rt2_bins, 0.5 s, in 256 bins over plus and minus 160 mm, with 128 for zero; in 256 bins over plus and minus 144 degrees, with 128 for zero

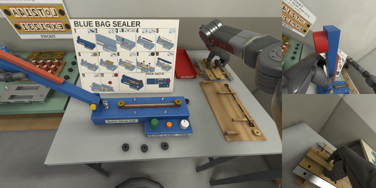R 681 -439 30, 0 -1 -100, 1 -100 1, 14, tips 15 26 124, 15 67 125, 6 44 74, -10 40 66, -22 39 60. L 432 269 243, -3 -99 -17, -100 3 0, 16, tips 15 -25 124, 15 -66 126, 6 -45 62, -10 -43 55, -22 -41 51. Base. Head -4 40. Camera 168 -5 445, 63 -5 -77, -7 -100 1

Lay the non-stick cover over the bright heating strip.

0 127 128 128 128 128 128 236 128 132 128 128 124 128 128 128 128 128 128 128 128 128 128 128 128 128 128 128 128 252 128 128 128 128 128 128 128 128 128 128 128 128 128 128 128 128 128 128 128 128
